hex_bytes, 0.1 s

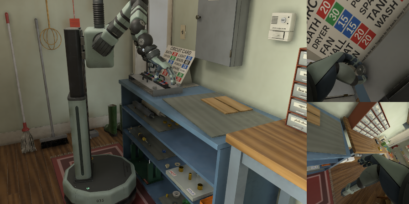R 55 318 1192, 0 100 0, 87 0 -49, 81, tips 13 -10 103, 18 89 104, 3 90 105, -11 90 102. L 0 502 2176, 0 100 -1, -91 0 -41, 28, tips 12 -18 104, 20 -59 105, 5 -59 105, -8 -34 52. Base. Camera 566, 0 33 94, 100 -1 0

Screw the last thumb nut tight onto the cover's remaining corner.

8008008008008008000008008008008008008008008008008008008007F67FF7FF8078075BCA5B800800800800800800800800800800800800800800800
